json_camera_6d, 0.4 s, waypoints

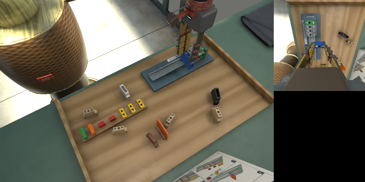R 170 -129 646, 7 52 85, 52 71 -48, 37. Camera 644, -5 -50 -87
{"arm": {"position": [0.170, -0.129, 0.646], "rotation": [0.851, -0.477, 0.220, 0.521, 0.706, -0.479], "gripper": 0.037}}

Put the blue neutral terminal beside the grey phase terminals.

{"arm": {"position": [0.171, -0.154, 0.692], "rotation": [0.861, -0.463, 0.209, 0.503, 0.716, -0.484], "gripper": 0.027}}
